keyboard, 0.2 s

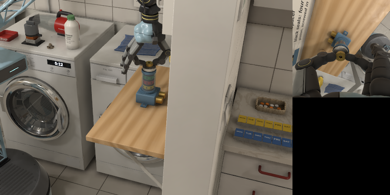R 25 671 1299, 0 100 0, -99 0 -14, 23, tips 0 -26 158, 30 96 176, 0 21 160, -30 95 176. Base. Camera 1799, 1 53 85, 100 -2 0

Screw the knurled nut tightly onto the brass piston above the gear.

> e17 x15
